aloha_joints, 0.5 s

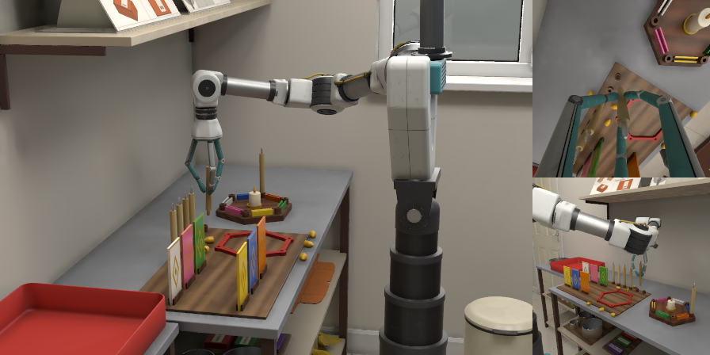R joints 65 41 -56 77 -113 99 22, 612 -245 141, 0 0 -100, -100 -9 0, 12, tips 0 -11 200, 11 6 200, -11 6 201. Torso joints 361. Base. Camera -195 1854 793, 28 -92 -27, -96 -29 -1
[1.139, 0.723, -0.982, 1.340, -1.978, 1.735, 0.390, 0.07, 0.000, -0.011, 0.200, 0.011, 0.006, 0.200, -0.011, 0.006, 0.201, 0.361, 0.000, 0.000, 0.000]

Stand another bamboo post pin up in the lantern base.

[1.014, 1.090, -0.914, 1.493, -1.845, 1.668, 0.212, 0.00, 0.000, -0.003, 0.197, 0.003, -0.001, 0.197, -0.004, 0.001, 0.198, 0.361, 0.000, 0.000, 0.000]
